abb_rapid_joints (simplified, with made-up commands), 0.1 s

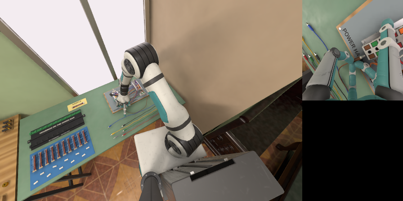R joints -22 45 104 32 41 68, 490 271 28, -21 29 -93, 28 -90 -34, 2, tips 0 -9 132, 100 -32 140, 7 9 132, -5 5 132, -89 -29 145. Torso joints 701. Base. Camera 8 168 832, 50 -16 -85, -29 -96 0
MoveAbsJ [-22.3,45.1,103.5,31.7,41.3,68.1], v10, fine, tool0;
g_MoveTo 2.5;
Set_thumb [0.0,-8.9,132.1];
Set_index [100.2,-32.2,139.9];
Set_middle [7.0,9.4,132.4];
Set_ring [-4.5,5.5,132.2];
Set_little [-89.1,-29.4,145.2];
Set_torso [700.7];
Set_base [0.0,0.0,0.0];

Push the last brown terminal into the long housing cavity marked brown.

MoveAbsJ [-22.4,45.4,102.9,31.5,41.5,68.3], v30, fine, tool0;
g_MoveTo 0.0;
Set_thumb [0.0,-4.8,129.1];
Set_index [100.1,-32.1,140.3];
Set_middle [4.0,5.4,129.3];
Set_ring [-1.5,2.5,129.1];
Set_little [-88.7,-29.3,145.4];
Set_base [-0.1,0.0,0.0];
